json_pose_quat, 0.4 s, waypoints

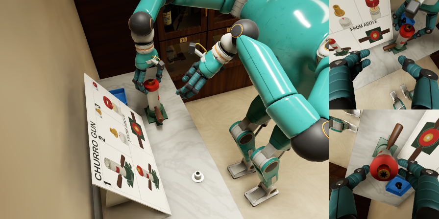R 558 -84 155, -1 -1 -100, 91 41 -1, 58, tips 0 -39 146, 12 37 147, -12 37 147. L 488 63 227, 57 -35 -74, -54 -84 -1, 59, tips 0 39 146, 12 -38 147, -12 -37 146. Base. Camera 733 627 711, -21 -69 -69, -93 37 -9
{"right": {"position": [0.558, -0.084, 0.155], "rotation": [0.001, -0.544, -0.839, 0.007], "gripper": 0.058, "thumb": [0.000, -0.039, 0.146], "index": [0.012, 0.037, 0.147], "middle": [-0.012, 0.037, 0.147]}, "left": {"position": [0.488, 0.063, 0.227], "rotation": [0.096, 0.896, -0.262, 0.345], "gripper": 0.059, "thumb": [0.000, 0.039, 0.146], "index": [0.012, -0.038, 0.147], "middle": [-0.012, -0.037, 0.146]}, "base": [0.000, 0.000, 0.000]}

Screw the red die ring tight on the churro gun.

{"right": {"position": [0.557, -0.083, 0.155], "rotation": [0.001, -0.137, -0.991, 0.004], "middle": [-0.012, 0.036, 0.147]}, "left": {"position": [0.488, 0.063, 0.226], "thumb": [0.000, 0.039, 0.145], "index": [0.012, -0.038, 0.146], "middle": [-0.012, -0.038, 0.146]}}
